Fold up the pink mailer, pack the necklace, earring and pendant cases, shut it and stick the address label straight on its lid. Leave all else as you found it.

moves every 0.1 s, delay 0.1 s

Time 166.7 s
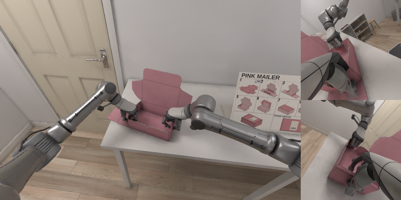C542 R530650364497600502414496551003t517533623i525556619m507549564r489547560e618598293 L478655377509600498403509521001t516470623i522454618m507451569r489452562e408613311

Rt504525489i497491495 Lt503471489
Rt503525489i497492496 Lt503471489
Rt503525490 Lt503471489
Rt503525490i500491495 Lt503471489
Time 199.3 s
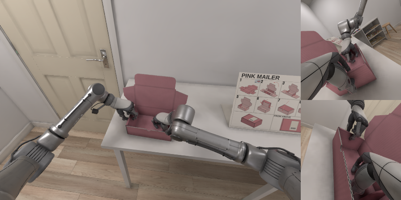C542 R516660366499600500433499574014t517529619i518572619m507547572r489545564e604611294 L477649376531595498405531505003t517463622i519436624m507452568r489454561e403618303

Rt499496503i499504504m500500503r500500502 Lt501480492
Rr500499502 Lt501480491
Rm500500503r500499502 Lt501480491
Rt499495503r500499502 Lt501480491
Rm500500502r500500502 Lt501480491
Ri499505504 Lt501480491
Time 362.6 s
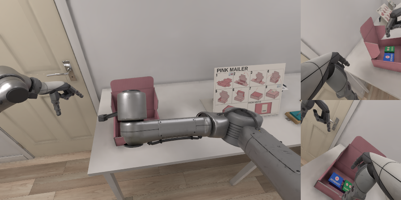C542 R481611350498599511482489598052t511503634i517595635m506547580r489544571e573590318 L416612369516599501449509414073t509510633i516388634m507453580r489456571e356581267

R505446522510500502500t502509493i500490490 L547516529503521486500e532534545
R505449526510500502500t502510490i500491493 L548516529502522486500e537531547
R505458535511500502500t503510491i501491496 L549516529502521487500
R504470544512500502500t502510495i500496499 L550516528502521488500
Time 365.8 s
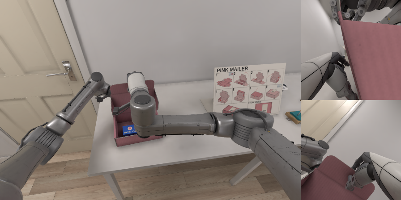C542 R484597378487568572488427567000t519545621i520562624m507547576r489543567e580589316 L487636386555580476417551478074t509510633i516388634m507453580r489456571e410610314

R505523475528499506500t502520491m500500497r500500497e506530482
R503529479525499505500t502519492i505477486m500500497r500501497e500526484 L500499499501501500500
R501531486521499504500t501517492m500500497r500501497e496522487 L500500499
R500531493515499503500t501516492m500500497r500501497e493517490 L500500499501501500500
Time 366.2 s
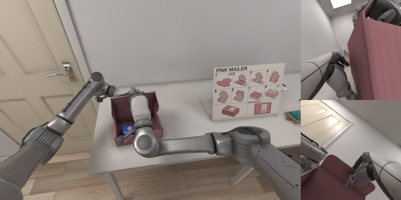C542 R486604369483533593494406532000t519549620i519563624m507547571r489544563e582602310 L487636387555580476417551480074t509511633i516388634m507453580r489456571e410610315

R500522494508499501500t501509496i502489495m500500499r500500499 L501499498501502500500
R502514491498500499500t500500499i500500501m500500501r500499502
R502507490491500498500i500500501m500500502
R502503491487500497500t500500498i500499500 L500499498501501500500
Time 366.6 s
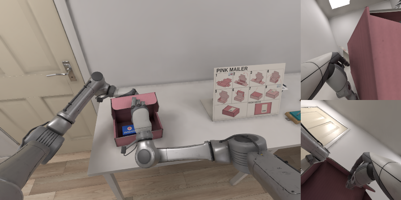C542 R486611366482526595495403525000t519547621i518566625m507547570r489544563e582608305 L487636386555580476416552482074t509511633i516388634m507453580r489456571e411610315

R503504490486500497500t500501499 L501499498502502501500
R503506487487500498500 L501498497502503501500
R504510484488500498500t500498499i501498498e505504496 L501498496503504501500
R505517480488500498500t498489500i500500497m500500504r500500503e506506494 L501499496504505501500
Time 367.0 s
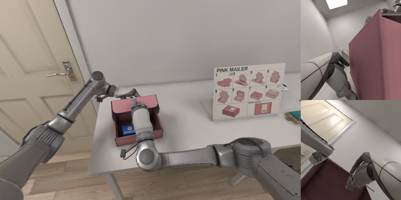C542 R487613361483544588492410543000t519545621i517570626m507547571r489544564e585609303 L487636385553581476415551486074t509510633i516388634m507453580r489456571e411609315

R505523477488500498500t497483500i500503497m500500506r500500505 L502500495505507502500
R505529476488500497500t497480500i500506498m500500506r500500505 L503501493506508503500
R505531478487500497500t497485500i499507499m500500505r500500504e504513487 L503501493506509504500
R504530484487500497500t499495500e503509490 L502501493506508505500
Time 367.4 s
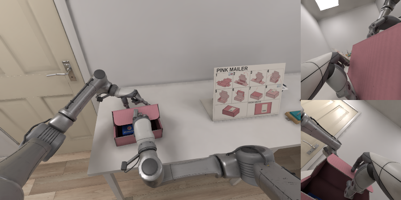C542 R489624350485559580489419558020t516526622i517578622m507547577r489543569e587614299 L487637383548585477413549500074t509510633i516388634m507453580r489456571e412608316

R502528491487500497500t500501501i500502500r500500502e502507493 L502501494506506505500
R501526496487500497500m500500501e500505495 L502501494505506505500
R500521500489500498500i500501501e500502498 L502501495503505505500
R500514503492500498500t500501500 L502502496502504505500
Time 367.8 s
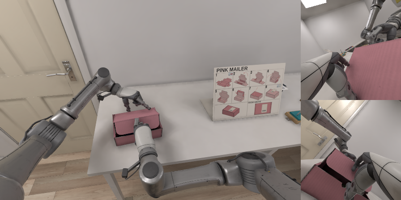C542 R490636346487572568487431571023t515524623i517579621m507547580r489543571e588618295 L487638382539590480410542513076t508512632i516388634m507453580r489456571e412606318

R500511504494500499500i499502503 L503502496501504506500t500497501
R500511503 L504502495500504506500t501494502
R501513502 L504503494500503507500t501492503
R501514502i499501503 L505505494501503508500t501490503i503501501
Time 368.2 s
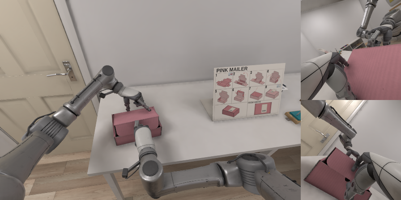C542 R490640346487575565486434574022t515525622i517579622m507547580r489543571e588618295 L488638382530593480408534520080t508516631i513387633m507453580r489456571e414604321

R502512501 L505507494501503509500t501490503
R502509500 L506509493501503510500t501490503i506503502
R503506497 L506510493501502510500i507506503
R503502492i499505502e500500500 L505511493501501509500t501493502i508510504
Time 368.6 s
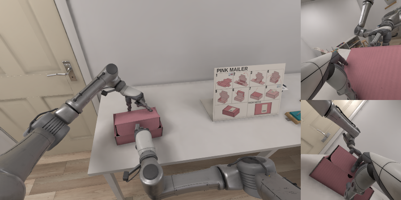C542 R490643345487575564486434574021t515525622i517576624m507547580r489543571e588620293 L488638381523596481407527524077t509510633i513381631m507453580r489456571e416602323

R504494489493501498500e500498503 L504511494501500508500i507513506
R503484488484501496500e498495507 Li505518507
R502483489484500496500i500503500 Lt500499500i504521508
R501490493491499498500i500501499 Lt500499500i501516505
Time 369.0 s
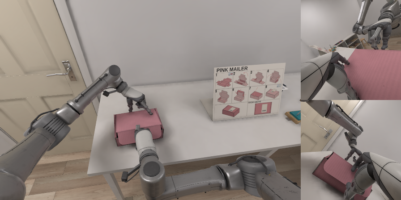C542 R491639339491585551484448584023t515525622i516581625m507547580r489543571e588619294 L489640380518597481406522525070t509506634i520387634m507453580r489456571e416602323

R501496497i501497498 Lt500500499i501512504
Ri501496499 Lt500500499
Ri500496499 L500501498500500502500t500502499i500506501
Ri500498500 Lt500504499i500503501
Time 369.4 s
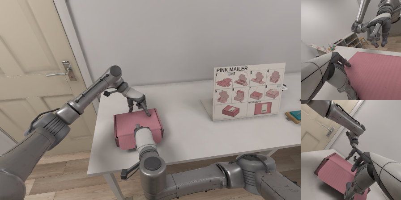C542 R491638338491587549484450585021t515525622i517577624m507547580r489543571e588619294 L489641380516597482405520525068t509508633i521395637m507453580r489456571e416602323

Lt499506497i499501500
Lt500504499i499499500
Lt500499501i498497499
Li497496499
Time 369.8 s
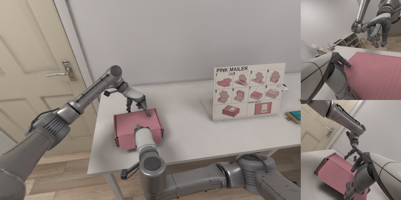C542 R491638338491587549484450585021t515525622i517577624m507547580r489543571e588619294 L489641380515597482405520525073t508513632i520394637m507453580r489456571e416602323

Rt500501500i500499500 Lt500498501i497496499
R500501497497500500500t501505500i501495500 Li496496498
R499503494493500499500i501495500
R498504492491500498500t501505500i501495500 Li497497499
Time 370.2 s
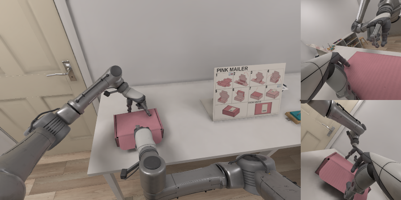C542 R491639337491588546483453587017t516528622i518574624m507547580r489543571e587619294 L489641379515597482405520525072t509510633i517391635m507453580r489456571e416602323

R498505492490499498500t501505500i500495500 Li498496498
R497505493490499498500t501505500i500495500 Li498496498
R498504493490499498500t501505500i500495500e495497505 Li499497499
R498504493490499498500t501505500i501495500 Li500498500
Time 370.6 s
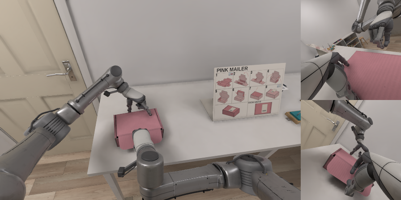C542 R490642334494595532481468593008t517534622i518568624m507547580r489543571e585620294 L489641379515597482405520525074t509510633i515387633m507453580r489456571e416601323

R498504493490500498500t501505500i501495500
R498505492490500498500t501505500i501495500 Li501501500
R498505492491499498500t501505500i500495500 Li501501501
R499509495494499498500t501505500i500495500 L503499498500499500500
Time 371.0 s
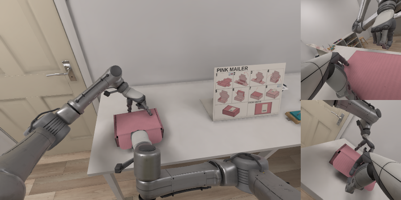C542 R489644330496598517480483596000t518540622i519562624m507547580r489543571e582619295 L489641379515597482405520525075t509510633i515386633m507453580r489456571e416602323

R500514500t501505500i501494500 L505499498500498500500i501502501
R500514504t500501500i500498499 L504499498i501502501
R500511507t501508497i502492496m500500499r500500498
R499508507506500502500t502516493i503484491m500500496r500500497e504499499 L502499498500499500500
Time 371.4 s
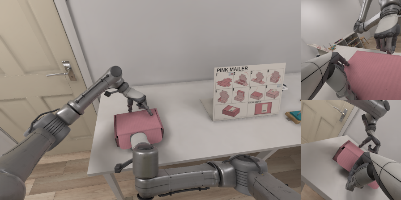C542 R488650331498599513479487597000t518544623i520558624m507547580r489543571e582621294 L490640379516597482405520523074t509510633i516387634m507453580r489456571e416602322

R499507506513500503500t502521490i504481488r500500497 L502498498500498500500
R500505504516500504500t501514494i502487493m500500496r500500497 L501497499500498500500
R500504504515500504500t501507497i501494496m500500497r500500497 L500497499500498498500
R499501504514500504500t500500499i500500499m500500497r500500497 L500497499500497496500t500498501
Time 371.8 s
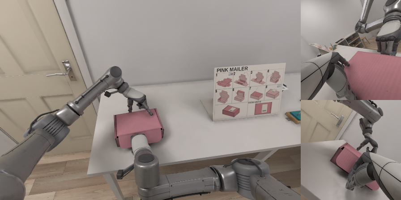C542 R488653335494595531480468593000t519545622i520556623m507547575r489543567e584622292 L490640379517597482405521521074t509511633i516388634m507453580r489456571e415602322

R499499505514500503500t500500499i500501499m500500497r500500497e503501498 L500497498499497496500
R499497506512500503500m500500497r500501497 L500497498499497496500
R499494506510500503500m500501498r500501499 L500497499499497496500
R500491505508500502500m500501500r500501500 L500497499499497496500t501496501
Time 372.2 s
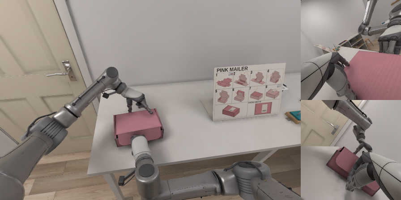C542 R487652338489587548482450585000t519543621i520556622m507547572r489544564e585623290 L490639379524595482405527517075t509512632i516388634m507453580r489456571e414604320

R500490504506500501500m500500501r500501501 L500497499499497496500
R500489504504500501500m500500502r500500501 L500497499500497496500
R500488505 L501497499500497496500t501496502
R500487506502500500500r500500501e499493508 L501498499499497497500
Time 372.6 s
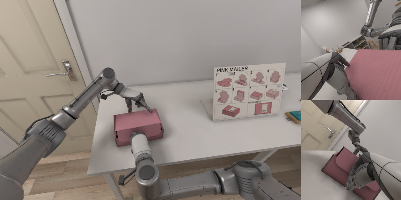C542 R486647340488582555482443580000t519543621i520556622m507548573r489545564e585623290 L489638380530594482406533513075t509511632i516388634m507453580r489456571e412606318

R499486506502500500500e499492509 L501498499499498498500t501495502
R499486507502500501500e498494507 L501498498500498498500
R499487507502501501500t500501500e498495506
R500491505 Lt501495501
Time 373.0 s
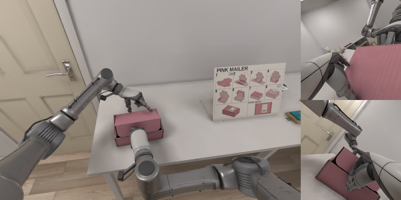C542 R486642343487580558483440579000t519543621i520556622m507548573r489545565e584621293 L489638380534592483407536511073t509510633i516388634m507453580r489456571e412607317

hold
hold
hold
R500500503504500501500 L502499498500500501500
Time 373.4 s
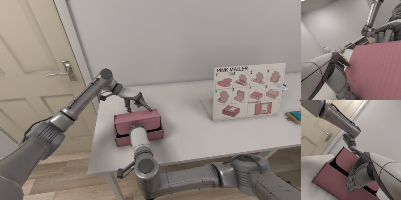C542 R485640344487580559483440578000t518543622i520556622m507548573r489545565e584620294 L489638380534592483407536510073t509509633i516388634m507453580r489456571e411607317

R499500507507500501500 L503499498500501501500t500497501
R499500508507500501500 L503499498500501501500
R499500507507500501500 Li500499500
R500501504 L502500497499501502500
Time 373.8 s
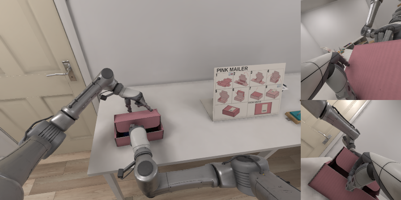C542 R485640347486574566484432572000t518543622i520556622m507548573r489545565e584620294 L490638380533593483407535512073t509510633i516388634m507453580r489456571e412606318

R500501502501501501500
R501502500t502510496i502493496 L502500497500501502500
R501503499t504518492i504485491m500500499r500500499 L502501497500501503500t500498501
R501504498t505521490i504481488m500500497r500501497 L503501497500501504500
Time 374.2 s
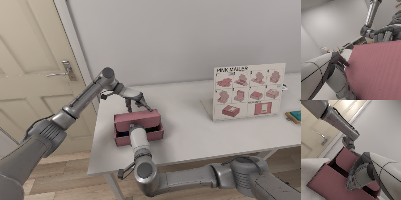C542 R485641348486572568485430570000t519545621i521556622m507548573r489545565e583621293 L490638380531593482407534514073t509509633i516388634m507453580r489456571e413606319

R502503497 L503501496501502505500
R502502497t504520491m500500497r500501497 L502502496
R502501498499500500500m500501497 L502503497500501504500i502500500
R502499496498500499500r500501498 L502503497500502504500
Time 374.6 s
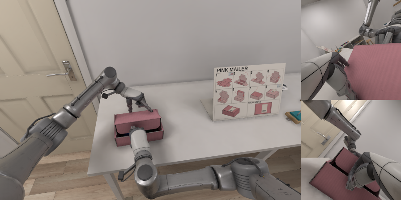C542 R485642346486572568485430570000t519546621i520555622m507548570r489546562e584622292 L490638380527595482406530516073t509509633i515387634m507453580r489456571e413605320

R502497492496500499500t502521490i504481488e502497503 L502503497500503505500
R503494488493500499500t500512495i502490493m500500502r500499502 L502503497501502505500t500499500
R505491486491500498500t498494500i499507499m500499504r500499506 L502503497501502505500
R510491488491500498500t497481501i497519501m499500508r500497509 L502503497501503505500
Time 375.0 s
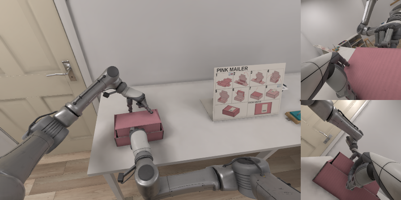C542 R486641342487577563484436575000t519546621i522556622m507549569r489546562e584621292 L490639380522596482405525519072t509509633i516388634m507453580r489456571e414604321

R514493491491500498500t497480502i495520502m499498509r500497508 L502503497501503506500
R516495493491501498500i497514502m499499508r500499505 L501503498501502506500t500501500
R515495494492501498500r500500502e511494502 L501502498501501505500
R510496496495500499500m500500502 L501501498501501503500
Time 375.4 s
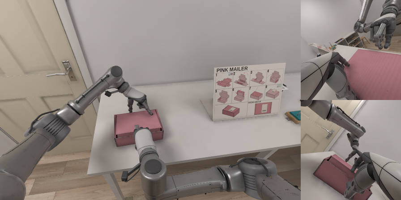C542 R492638338490586550483448584019t516526623i517576624m506547580r489543571e589620292 L490640379514597482404518522073t509510633i516389634m507453580r489456571e416602323

Lt500501500
hold
L500501498
Li501498499
hold
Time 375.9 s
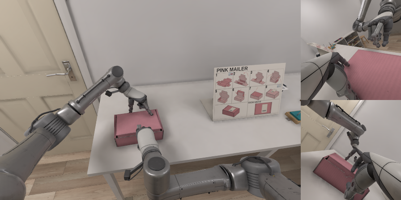C542 R493638338489587549482450585020t516525623i517576624m506547580r489543571e590619292 L490640379514597483404518523073t509510633i516389634m507453580r489456571e416602323

R500498500499500499500
R497495509492502498500
R494492517486503497500
R493497519484502497500
